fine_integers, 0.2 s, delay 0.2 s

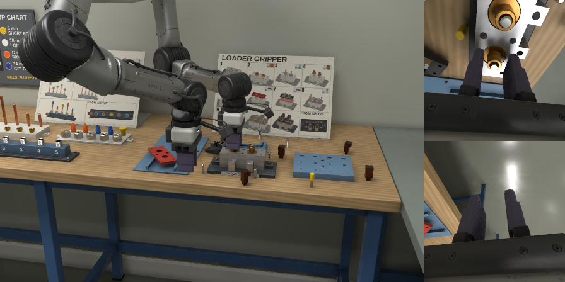R 254 -313 124, 0 0 -100, 0 -100 0, 28. L 331 -44 81, 0 0 -100, -1 -100 0, 28. Base. Camera 500 -1310 573, -17 92 -36, 98 18 0
25363,-31336,12411,31413,22,-60,2793,33109,-4406,8055,-31406,177,-70,2791,0,0,0

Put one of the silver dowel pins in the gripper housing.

25095,-22443,11576,31116,4238,-53,2793,26084,-3322,11286,-31137,4012,-20,6191,1,2,-3
